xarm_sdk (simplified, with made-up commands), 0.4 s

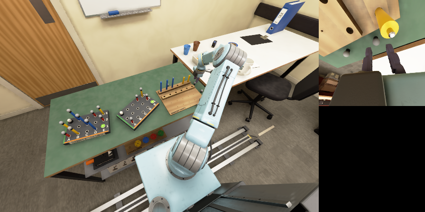R 520 -425 53, 1 -1 -100, 97 -26 1, 30. Camera 5 154 698, 52 -25 -81, -43 -90 0
arm.set_servo_cartesian([520.2, -425.4, 53.4, 179.3, 0.2, 75.1])
arm.set_gripper_position(354)

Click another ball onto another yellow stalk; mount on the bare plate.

arm.set_servo_cartesian([520.9, -424.7, 26.7, 179.4, 0.1, 75.1])
